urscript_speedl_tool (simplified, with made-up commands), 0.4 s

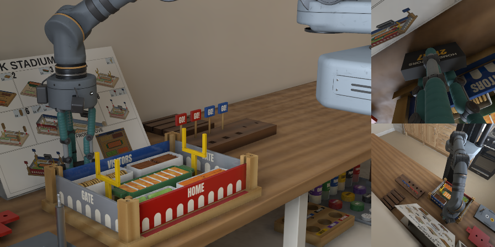R -235 406 1117, 0 100 1, 50 -1 87, 30. Base. Camera 456, 0 27 96, 100 0 0

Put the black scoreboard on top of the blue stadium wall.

speedl(in_tool([-0.054, 0.035, -0.162, 0.00, -0.01, -0.18]), a=5)
rq_move(204)
set_base([0.000, 0.000, 0.000])
